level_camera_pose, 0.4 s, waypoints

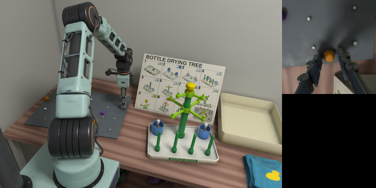R -56 707 940, 1 100 -1, 1 1 100, 35. Base. Camera 747, 3 57 82, 100 -5 0
R486677485501600499501501600035 B500500500

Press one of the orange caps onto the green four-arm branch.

R486677485501600500501500600000
